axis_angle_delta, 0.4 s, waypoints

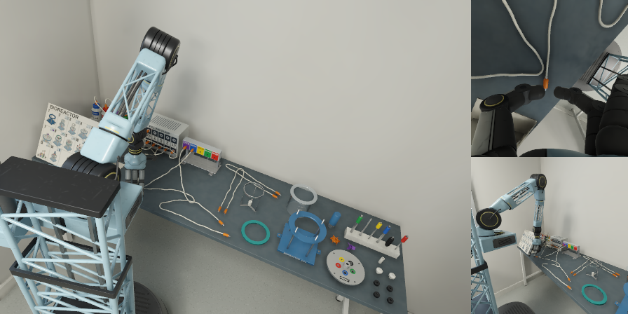R 488 44 867, -7 -2 -100, -94 -33 8, 14, tips 0 -20 158, 30 122 159, 0 18 160, -30 124 157. Base. Camera -588 -432 2015, 78 1 -62, 15 -97 17

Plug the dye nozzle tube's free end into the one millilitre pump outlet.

position: 0.1 0.0 -4.2; rotation: 0.01 0.01 1.00 12.6; gripper: 1.4; thumb: 0.0 0.0 0.0; index: 0.0 0.3 -0.3; middle: 0.0 0.0 0.0; ring: 0.0 0.0 0.0
base: 0.0 0.0 0.0
